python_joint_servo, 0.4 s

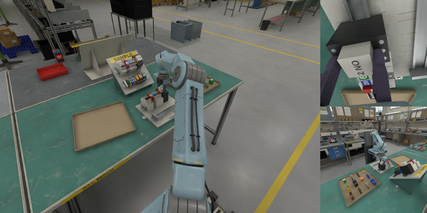R joints 48 56 29 59 -50 84 -136, 600 -386 100, 0 -1 -100, -100 0 0, 45. Torso joints 517. Base. Camera 5 131 653, 58 -48 -66, -63 -77 0
arm.servo_j([0.834, 0.978, 0.499, 1.026, -0.864, 1.460, -2.372])
arm.gripper.move(0.045)
torso.move(0.517)
base.move(0.000, 0.000, 0.000)

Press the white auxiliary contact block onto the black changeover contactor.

arm.servo_j([0.837, 0.970, 0.499, 1.040, -0.863, 1.453, -2.366])
